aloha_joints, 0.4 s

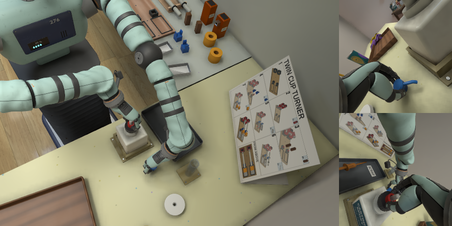R joints 114 28 -95 99 -136 73 -112, 494 86 176, 0 0 -100, 95 33 0, 18, tips 13 23 105, 18 55 106, 4 53 106. L joints 95 20 -139 28 -145 -72 -81, 630 94 32, 0 1 -100, 2 100 1, 23, tips 13 -21 104, 18 -57 105, 3 -57 105. Torso joints 218. Base. Camera 842 -106 973, -33 36 -87, 59 80 10
[1.666, 0.350, -2.430, 0.494, -2.531, -1.259, -1.408, 0.28, 0.013, -0.021, 0.104, 0.018, -0.057, 0.105, 0.003, -0.057, 0.105, 1.984, 0.495, -1.655, 1.732, -2.377, 1.271, -1.961, 0.23, 0.013, 0.023, 0.105, 0.018, 0.055, 0.106, 0.004, 0.053, 0.106, 0.218, 0.000, 0.000, 0.000]

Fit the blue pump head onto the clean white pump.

[1.964, 0.536, -2.471, 0.996, -2.556, -0.998, -1.443, 0.10, 0.015, -0.042, 0.098, 0.017, -0.043, 0.101, 0.004, -0.051, 0.103, 2.027, 0.543, -1.629, 1.758, -2.316, 1.280, -2.014, 0.31, 0.013, 0.018, 0.105, 0.018, 0.060, 0.106, 0.004, 0.059, 0.106, 0.218, 0.000, 0.000, 0.000]
